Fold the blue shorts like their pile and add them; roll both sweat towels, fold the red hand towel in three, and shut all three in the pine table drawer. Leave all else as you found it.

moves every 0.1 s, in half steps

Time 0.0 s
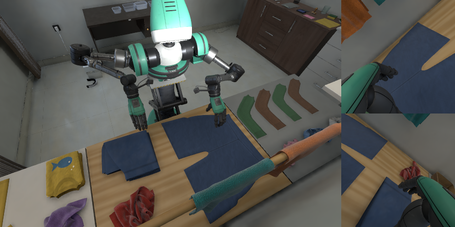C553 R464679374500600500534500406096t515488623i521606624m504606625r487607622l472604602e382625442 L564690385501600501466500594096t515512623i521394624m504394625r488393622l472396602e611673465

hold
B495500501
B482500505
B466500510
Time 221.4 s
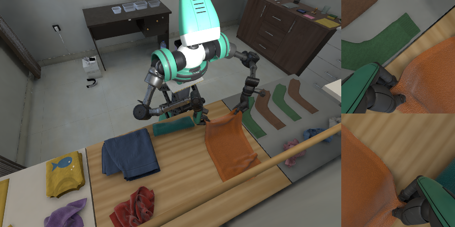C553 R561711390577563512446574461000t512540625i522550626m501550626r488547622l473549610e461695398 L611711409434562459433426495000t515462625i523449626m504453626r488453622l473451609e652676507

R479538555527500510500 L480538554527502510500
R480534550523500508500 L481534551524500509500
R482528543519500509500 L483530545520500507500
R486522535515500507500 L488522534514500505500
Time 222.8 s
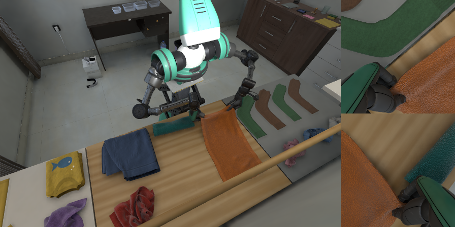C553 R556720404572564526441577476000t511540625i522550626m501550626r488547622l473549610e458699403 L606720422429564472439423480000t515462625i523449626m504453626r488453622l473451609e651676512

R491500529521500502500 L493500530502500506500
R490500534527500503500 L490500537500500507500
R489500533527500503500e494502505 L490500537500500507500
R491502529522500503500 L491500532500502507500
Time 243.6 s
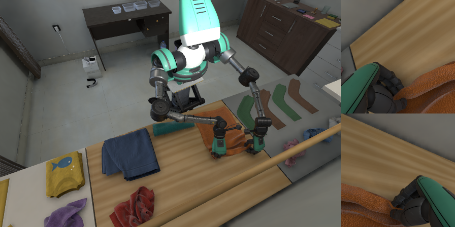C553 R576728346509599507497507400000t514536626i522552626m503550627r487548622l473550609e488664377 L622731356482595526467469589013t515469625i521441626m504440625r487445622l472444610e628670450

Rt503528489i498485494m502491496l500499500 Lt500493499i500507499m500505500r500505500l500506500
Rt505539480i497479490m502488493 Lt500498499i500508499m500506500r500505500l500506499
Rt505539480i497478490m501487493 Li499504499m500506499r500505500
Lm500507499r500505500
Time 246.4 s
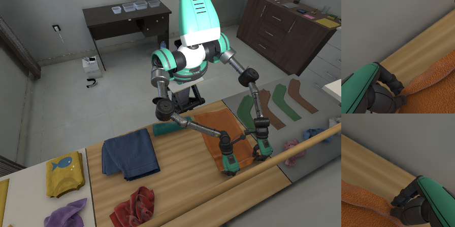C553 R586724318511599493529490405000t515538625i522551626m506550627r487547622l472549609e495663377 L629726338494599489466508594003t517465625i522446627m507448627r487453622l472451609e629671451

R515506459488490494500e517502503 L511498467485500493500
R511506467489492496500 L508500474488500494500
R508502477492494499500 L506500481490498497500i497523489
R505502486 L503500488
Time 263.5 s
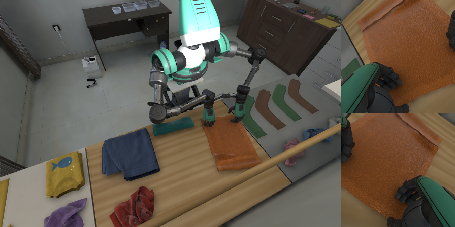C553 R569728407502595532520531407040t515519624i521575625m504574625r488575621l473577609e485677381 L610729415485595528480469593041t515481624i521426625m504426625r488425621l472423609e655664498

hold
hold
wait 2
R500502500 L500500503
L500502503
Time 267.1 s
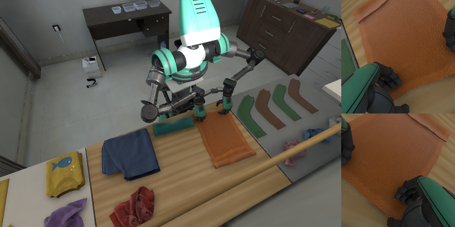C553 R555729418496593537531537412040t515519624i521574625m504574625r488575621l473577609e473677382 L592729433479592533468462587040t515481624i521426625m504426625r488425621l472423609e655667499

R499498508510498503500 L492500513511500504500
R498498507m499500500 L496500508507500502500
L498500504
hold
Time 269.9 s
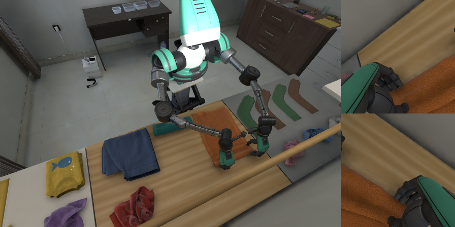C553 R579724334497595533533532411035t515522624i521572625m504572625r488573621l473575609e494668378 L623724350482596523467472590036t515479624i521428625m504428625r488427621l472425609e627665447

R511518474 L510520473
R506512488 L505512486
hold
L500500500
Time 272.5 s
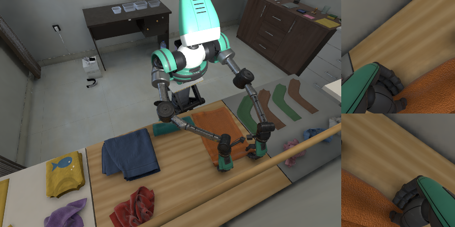C553 R578730332497594534533533411011t515533624i521561625m504559625r488559622l472561610e496669379 L622730348481594527467467588013t515468624i521439625m504442625r488438621l472440609e615665440

Rt500504500i500495500m500495500r500495500l500494500 Lt500496500i500504500m500505500r500504500l500505500
Rt499504500i500495500m500495500r500495500l500494500 Lt500496500i500504500m500505500r500504500l500505500
Rt499505500i500495500m500495500r500495500l500494500 Lt500496500i500504500m500506500r500504500l500505500
Rt500505500i500495500m500495500r500495500l500494500 Lt500495500i500504500m500506500r500504500l501505500
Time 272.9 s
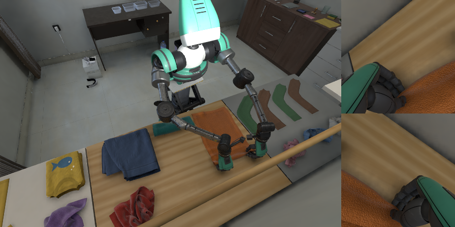C553 R578730332497594534533533411003t515536625i521556626m504554626r487553622l472554610e496669379 L622730348481594527467467588004t515464624i521443625m504447626r488443621l472446609e615665440

Rt500507500i500494500m500494500r500495500l500495499 Lt500495500i500505500m500506499r500504500l501505500
Rt500509499i500493499m500493499r500495500 Lt500494500i500505500m500505499r500504500
Rt500504499i500492498 Lt500492500i500506500r500504500
Rt501520493i499489496m500493496 Lt500496499i500507499r500505500
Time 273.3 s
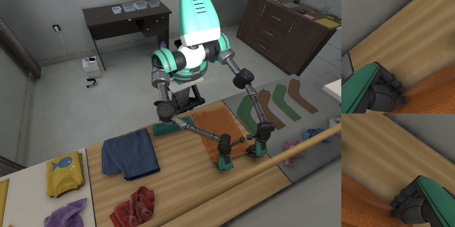C553 R578730332497594534533533411002t515535627i521553627m504551628r487548622l472549609e496669379 L622730348481594527467467588001t515464626i522446626m504450627r488447621l473451609e615665440

Rt503533486i498483493m501490494 Lt500493498i499505499r500505500
Rt505543478i497478489m501487492 Lt501479493i498511496m501508496r500504500
Lt503465485i498516493m501510494
Lt505457479i498521490m501513493
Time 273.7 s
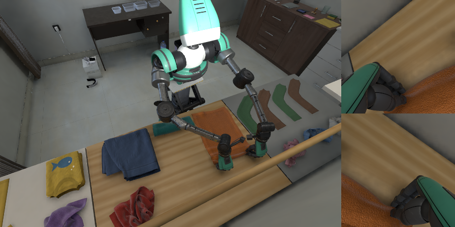C553 R578730332497594534532533411000t515537626i522553626m504551627r487547622l472549609e496669379 L622730348481594527467467588000t515463626i523448626m504450627r488452622l473451609e615665440

Ri497478490 L500500500
R498500501 L500502500t504459479
R498502501 L501502502
L501502502
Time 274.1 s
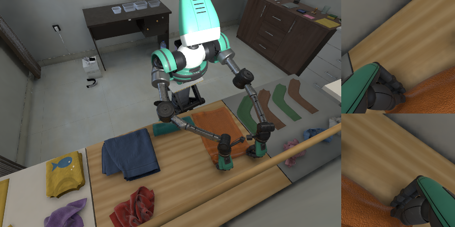C553 R578730332497594534532533411000t514538626i522553626m504551627r487547622l472549609e496669379 L622730348481594527467467588000t514461626i522448626m506450627r488453622l473451609e615665440

R500502500
R500502500 L501502502
hold
R498502501 L501502502
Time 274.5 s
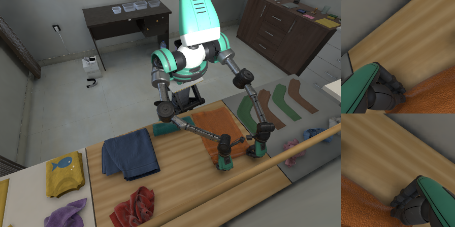C553 R579730332497594534532533411000t514538626i522553626m504551627r487547622l472549609e497669379 L622731348481594527467467588000t514461626i522448626m506450627r488453622l473451609e615666440

R498504501 L500502500
L500504500
hold
hold
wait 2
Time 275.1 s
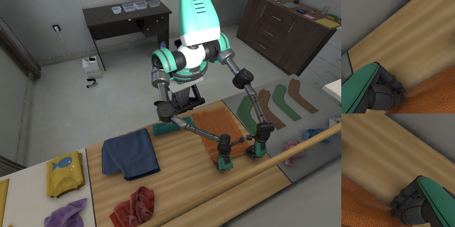C553 R578731332497594533532533411000t514538626i522553626m504551627r487547622l472549609e497670379 L622731348480594527467467588000t514461626i522448626m506450627r488453622l473451609e615666440

R499498498494500499500 L502498499493500498500
R500492497488500497500 L503492498486500495500
R500486500480500493500 L503484500480500493500e563502538
R500480503476500491500 L501480502476500491500i497522490
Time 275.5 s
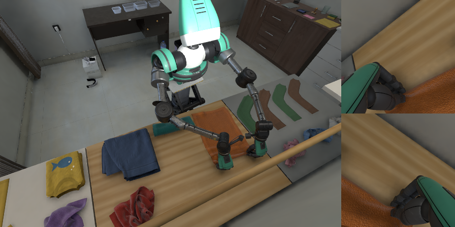C553 R579729332500597526533524409000t514538625i522553626m504551627r487547622l472549609e493670378 L622730347484597519466476591000t514461626i522448626m506450627r488453622l473451609e623667445

R498478504473500490500 L501478504473500490500
R499478506472500489500t505540480 L499478508470500490500
R497478510472498489500 L497476512470500490500
R493478518473498490500 L494476519470502490500
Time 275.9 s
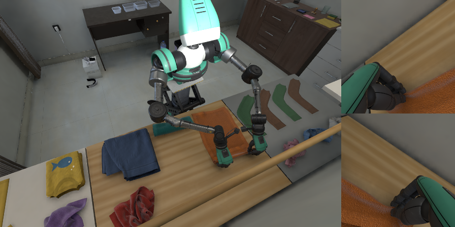C553 R579725332507600505534502406000t514538625i522553627m504551627r487547622l472549609e485670378 L622725348492600499465498594000t515461626i522448626m506450627r488453622l473451609e634667455

R492480523473500490500 L494480522470502490500
R492484526472500489500 L493484525473500490500
R492488523472500489500e468504504 L492488526473500490500
R491492522473500490500e474504505 L491492524472500489500e525514544
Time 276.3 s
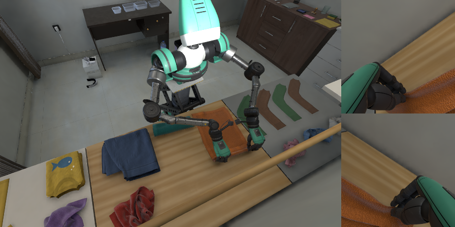C553 R578721336515598484534480408000t514539625i522553627m504552627r487547622l472549609e477671379 L621722352499598478466520592000t515461626i522448626m506449627r488453622l473451609e642670465

R492496523473500490500 L492496523470500490500
R492498523472500489500 L494496522471500491500
R491502524472500489500 L493502525473500490500
R491506524473500490500 L492504526472500489500
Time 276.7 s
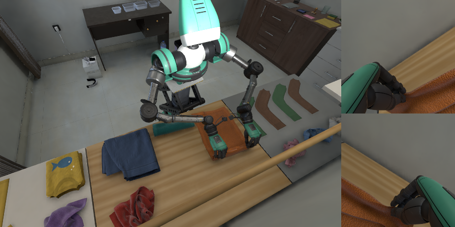C553 R576720340523591465531459414000t514539625i522554627m504552627r487547622l472549609e472674381 L620721356506591459468541585000t515461626i522448626m506449627r488453622l473451609e645675474

R490510527473500490500 L492512526472500489500
R490514527470500490500 L493516528472500489500
R491518529473500490500e496522511 L491520529473500490500e494538536
R490520530476500491500 L491520529473500490500
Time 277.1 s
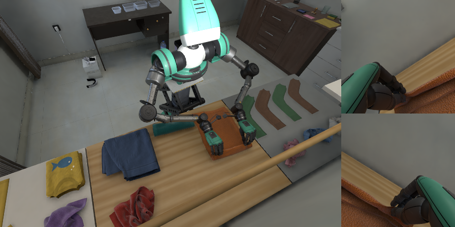C553 R574723345529580447528440425000t514539625i522554627m504552627r487547622l472549609e470679384 L618723361513580441472560575000t515461626i522448626m506449628r488453622l473451609e645683482

R490520527478500491500 L490520527477500492500
R492522526482500493500 L493522525482500493500
R493518520488500497500 L495518521489500496500
R493514515492500499500 L496514515493500498500
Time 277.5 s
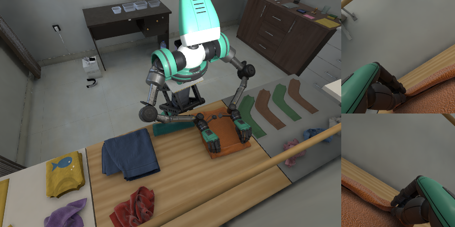C553 R573727350532571437524430433000t514539625i522554627m504552627r487547622l472549609e470684386 L616727366516571431476570567000t515461626i522448626m506449628r488453622l473451609e643689488

L498506507496500498500
R500502503 L500504503
R500500500
hold
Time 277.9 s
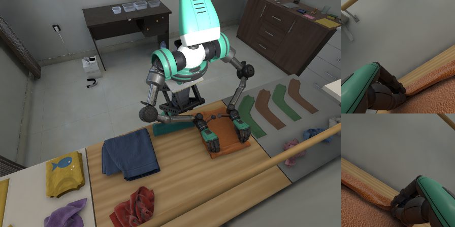C553 R573728351533570436524428434000t514539625i522554627m504552627r487547622l472549609e471685387 L616728367516569430476572565000t515461626i522448626m506449628r488453622l473451609e642690489

hold
R498494501 L500492503
R498486504 L499486506501498502500
R498480507503500500500 L500480510503498500500
R497478510506500501500 L498478514506500501500
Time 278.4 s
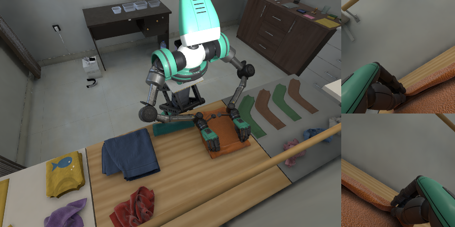C553 R572726352533570437524429434000t514539625i522554627m504552627r487547622l472549609e470684387 L616726368517570431475571566000t515461626i522448626m506449628r488453622l473451609e643689490

R495484514 L494484519
R494492519 L493494520
R491498524e497498500 L491500524e505494514
R489500526498500501500 L490500527497500500500e506494515
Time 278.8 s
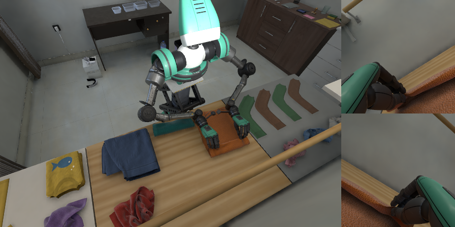C553 R571724356532571438524430433000t514539625i522554627m504552627r487547622l472549609e469683387 L614724373516571432475570567000t515461626i522448626m506449628r488453622l473451609e645688492

R491500524497500500500 L492500523e503500515
R491506522497500500500 L494506519497500500500e501504514
R493512515 L495510514
R497516510497500500500 L496516511499500498500
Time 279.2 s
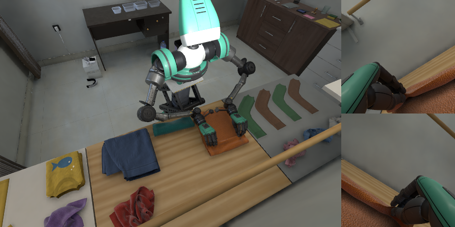C553 R570725360532570437524429434000t514539625i522554627m504552627r487547622l472549609e468684387 L612725377516570430475571566000t515461626i522448626m506449628r488453622l473451609e645688495

R498516507 L498518507499500498500
R498514504 L500514503
hold
hold
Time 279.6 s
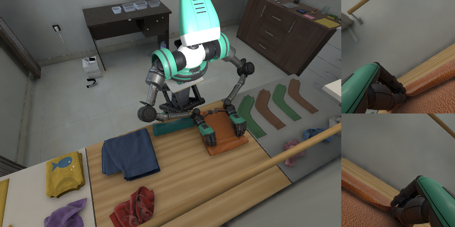C553 R569727361533570436524428434000t514539625i522554627m504552627r487547622l472549609e468686388 L612728377517569430476572565000t515461626i522448626m506449628r488453622l473451609e644689496

hold
R500500503t505534483i497480491m501489494r500502500l500502501 L498500504t504465483i497517492m499511493r499498500l499497501
R496498505504500502500t502514493i498496497m500503498r500507500l498511502 L498500507503500500500t502485493i498501498m498498496r499489501l497490501
R496498508511500504500t501490499i499513499m500516499r499522500l499522501 L499498508510500503500t500511499i499487500m498485499r499479501l498479501
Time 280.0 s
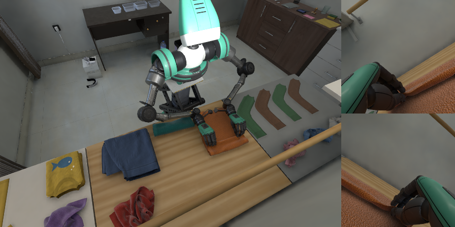C553 R569727362532571438525430433001t515539625i522555626m505555627r487551622l471555610e468686388 L612728378516571431475570567000t514459625i521444627m504446626r487447622l471446610e644689496

R496494508516500505500t500481499i499519499m499519498r499526501l501524500 L497494510516500505500t500521500i499482500m500481499r499477500l499478500
R497492512520500507500t500478500i499519499m500518499r500518500l502516499 L497492512522500509500t500524500i499482499m501482499r501484499l502484499
R497490512524500509500t500486500i500511499m500509499r501509499l502508499 L494490512524500509500t500515500i500489499r501492499
R497486510527500510500t500495500i500503500m500503500r501502499 L497486510528500511500t500504499i500496499m500496499l501496499
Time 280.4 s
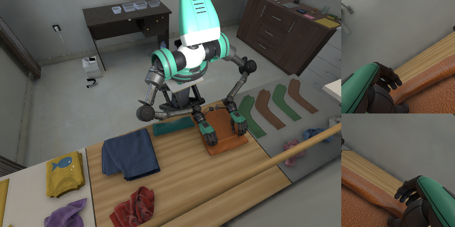C553 R568726365527582450528443423039t515520624i521574625m504574625r487573622l472575610e467683387 L611727381512582443471557577039t515481624i521426625m505427625r487427621l472426609e647686496

R498480504531500512500e496472488 L498480504531500512500
R501478494534500512500t500501500e501468484 L501478494534500512500t500499500
R505480486534500512500e504470485 L504480485536502511500
R509490478535500514500 L508488477535502514500
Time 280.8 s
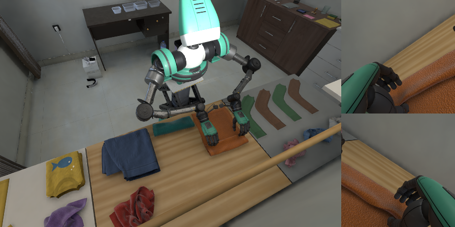C553 R568723364520594471532466412038t515520624i521574626m504574625r488574622l473576609e466678385 L611724380504594465468534588039t515480624i521426625m504427625r488426621l472424609e649679491

R510494473535500514500 L510494473535500514500
R510498470534500512500 L510498470534500512500e497470445
R511498467532500513500 L511496467534500512500
R511500467532500513500 L512498466534500512500
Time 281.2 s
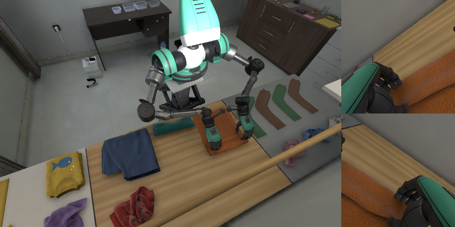C553 R570723358510599496534492406038t515520624i521574626m504574625r488574622l473576609e470674382 L614723375495599490465508593039t515480624i521426625m504427625r488426621l472424609e649673479

R512500469534500512500 L512500466534500512500
R511504467534500512500 L512504466532500513500i500501500
R512508466534500512500e540486490 L512506466532500513500
R512512466534500512500 L513512463534500512500
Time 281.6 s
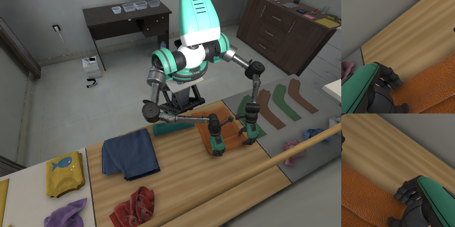C553 R572724352501598521534519408038t515520624i521574626m504574625r488574622l473576609e477672380 L616724368486598514466482592038t515480624i521427625m504427625r488426621l472424609e643669467

R513512468530500510500 L512514466531500512500
R507510480518500507500 L506512481520500507500
hold
R500498503500500500500
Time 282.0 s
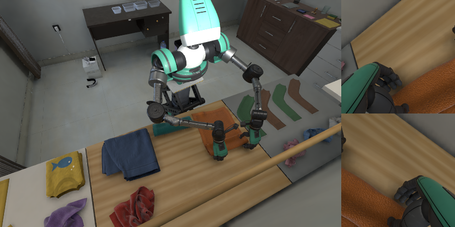C553 R574726349497595532533531411038t515520624i521574626m504574625r488574622l473576609e484671379 L617726365481595527468468589038t515480624i521427625m504427625r488426621l472424609e636668457

hold
hold
R499508498501502502500 L500508500501498502500
R500516497504500502500 L500514500503498500500
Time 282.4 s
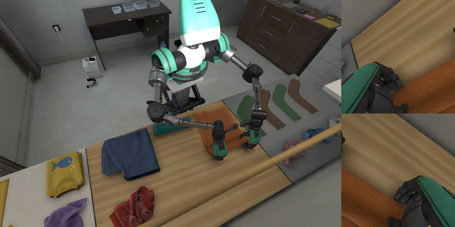C553 R573727349497594533532532411038t515520624i521574626m504574625r488574622l473576609e484671379 L617727365480594527467468589038t515480624i521427625m504427625r488426621l472424609e636669458

R502518499504500502500 L498518501504500502500
R500514497504500502500 L500516503504500502500
R499508498503500500500 L500510503503500500500
R500502500
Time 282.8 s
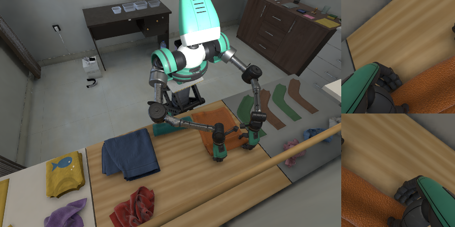C553 R574729349496593535532535412038t515520624i521574626m504574625r488574622l473576609e485672379 L617730365480594529467466588038t515480624i521427625m504427625r488426621l472424609e635670457

hold
L500498500
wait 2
R500500500t500504500i500494500m500495500r500495500l500496500 Lt500495500i500505500m500504500r500505500l500506500
L500500500
Rt500504500i500494500m500495500r500495500l500496500 Lt500495500i500505500m500504500r500505500l500506500
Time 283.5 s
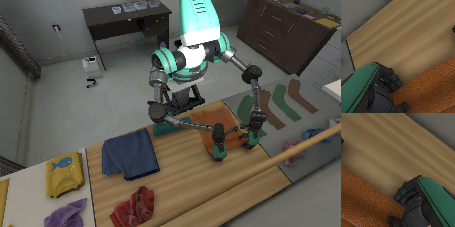C553 R574729349496593535532535412032t515523624i521569626m504570625r488570622l473573609e485672379 L617730365480594529467466588032t515477624i521431625m504429625r488430621l472428609e635670457

Rt500503500i500494500m500495500r500495500l500496500 Lt500496500i500505500m500504500r500505500l500505500
Rt500503500i500494500m500495500r500495500l500495500 Lt500496500i500505500m500504500r500505500l500505500
Rt500503500i500494500m500495500r500495500l500495500 Lt500496500i500505500m500504500r500505500l500505500
Rt500503500i500494500m500495500r500495500l500495500 Lt500496500i500505500m500504500r500505500l501505500
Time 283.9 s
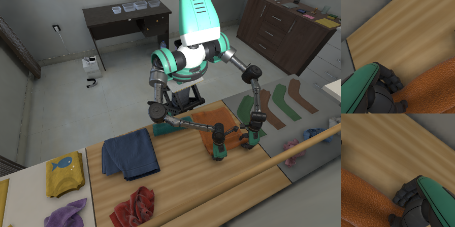C553 R574729349496593535532535412022t515526624i521563626m504564625r488564622l473568609e485672379 L617730365480594529467466588022t515472624i521436625m504434625r488436621l472434609e635670457

R500500500t500504500i500494500m500495500r500495500l500495500 Lt500496500i500505500m500504500r500505500l501505500
Ri500494499m500495500r500495500l500494500 Lt500496500i500505500m500504500r500505500l500505500
Rt500504500i500493499m500495500r500495500l500494500 Lt500495500i500506500m500504500r500505500l500505500
Rt500504500i500494500m500495500r500495500l500494500 Lt500495500i500506500m500504500r500505500l500505500
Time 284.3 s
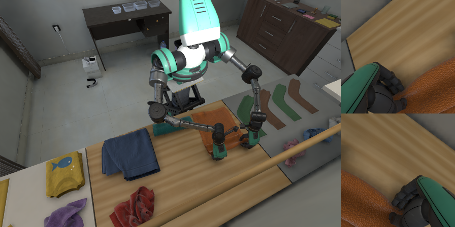C553 R574730349496593535532535412012t515530624i521555625m504558625r488558622l472561609e485673379 L617730365480594529467466588014t515469625i521441626m504438625r488442622l472441609e635670457

Rt500504500m500495500r500495500l500494500 Lt500494500i500507500m500504501r500505500l500505500
Rt500504500i500495500m500495500r500495500l500494500 Lt500494499i500508499m500505500r500505500l500505500
Rt500505500i500494499m500495500r500495500l500494500 Lt500493500i500508499m500506500r500505500l500505500
Rt500506500m500494500r500495500l500494500 Lt499493499i500508498m500507499r500505500l500505500
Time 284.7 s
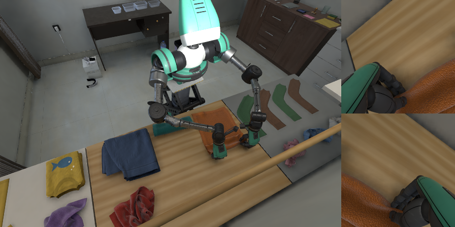C553 R574730349496593535532535412004t515532625i521551626m504553626r487552622l472554610e485673379 L617730365480594529467466588007t516466625i521447626m504442626r487447622l472447609e635670457

Rt500507499m500494499r500495500l500495500 Lt499497499m500507499r500506500l500504500
Rt500510497i499495498m500496498r500496500 Li500504499m500508499l500503500
Rt502524491i498487494m501492495 Lm500508498
Rt504536484i497480491m501489494 Lm500508498
